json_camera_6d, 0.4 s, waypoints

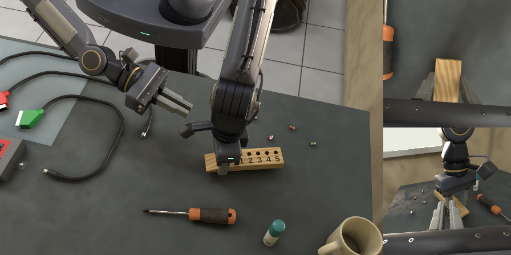R -15 -40 809, 87 49 -5, -44 73 -52, 8. L 68 75 847, -3 57 82, -8 -82 56, 43. Camera 779, 3 -56 -83
{"right": {"position": [-0.015, -0.040, 0.809], "rotation": [0.219, -0.475, -0.853, -0.440, 0.732, -0.520], "gripper": 0.008}, "left": {"position": [0.068, 0.075, 0.847], "rotation": [-0.996, 0.048, -0.069, -0.078, -0.823, 0.562], "gripper": 0.043}}

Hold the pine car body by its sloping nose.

{"right": {"position": [-0.014, -0.039, 0.809], "rotation": [0.219, -0.474, -0.853, -0.440, 0.732, -0.520], "gripper": 0.000}, "left": {"position": [0.022, 0.074, 0.821], "rotation": [-0.943, 0.260, -0.209, -0.332, -0.786, 0.522], "gripper": 0.034}}
